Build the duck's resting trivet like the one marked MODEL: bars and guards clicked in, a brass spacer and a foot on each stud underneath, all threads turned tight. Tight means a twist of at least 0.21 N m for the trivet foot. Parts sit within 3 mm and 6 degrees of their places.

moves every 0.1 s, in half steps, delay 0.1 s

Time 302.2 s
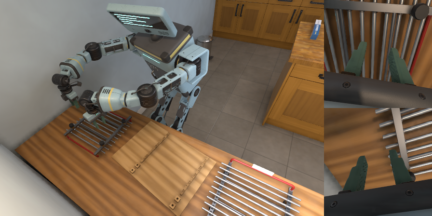C546 R335705469499600500581501441038e368644538 L389704424500600500436500423038e467651425

L500500500
hold
B501500501
B509498511
B523495528
L495504496500500500500 B534492542
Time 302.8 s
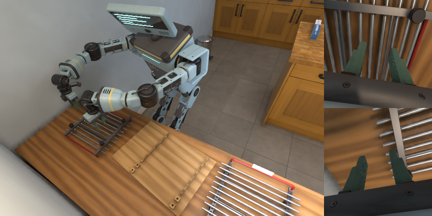C546 R335704461499600500583501445038e364644531 L391703419499600499439499421038e467651421

B536492544
B529494535
B514497517
hold
hold
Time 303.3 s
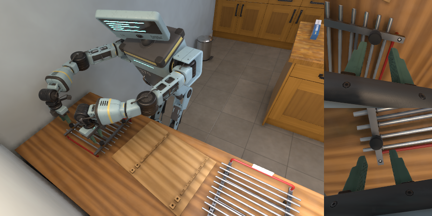C546 R331705437500600501588501453038e355644510 L391705400500600500447500415038e469651412

R501498503500500500500
hold
hold
hold
hold
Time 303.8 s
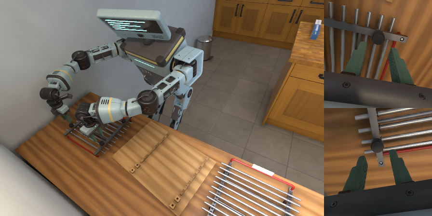C546 R332705438500600501588501453038e355644511 L392704402500600500447500415038e469651412

hold
hold
R498518499 L499518497
R497534501 L501536498
R497548501 L500548500
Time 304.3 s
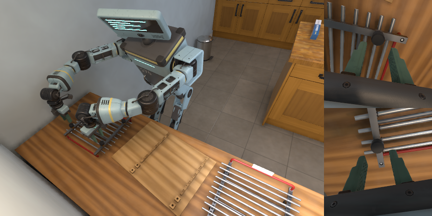C546 R332708439499600501588501453038e356646511 L392708402500600500447500415038e469653413

R498550499 L498552499
R500548500 L500548500
R500538500 L500538500
R500520500 L501520498
R500506500
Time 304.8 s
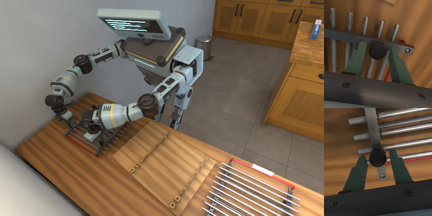C546 R332719438500600501588501453038e356651510 L391719401500600500447500415038e468659414

hold
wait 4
R499500502
hold
hold
hold
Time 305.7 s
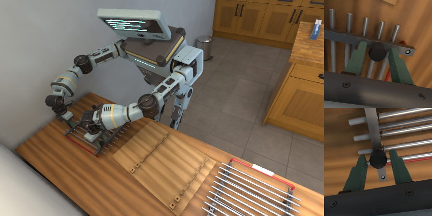C546 R332719439499600501588501453038e356651510 L392718401500600500447499415038e468659414

R500502500500500500462 L499502502500500500462
R501502498500508500500 L499502502500508500500
R501502498500550500500 L499502502500546500500
R500502500500592500500 L500502500500588500500e500494500
R500502500500612500500 L499502502500606500500
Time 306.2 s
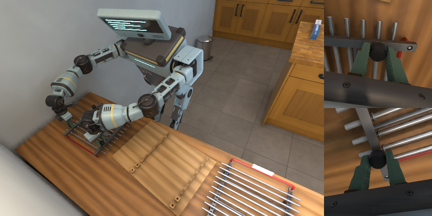C546 R332719439500600501573501432026e356651510 L392719401500600500428500430027e468659414

R500502500500616500500 L499502502499610502500
R500502500500618500500 L499502502499610502500
R500502500500618500500 L499502502499610502500e501494498
R500502500500618500500 L501502503499610502500
R500502500500618500500 L501502503500610500500
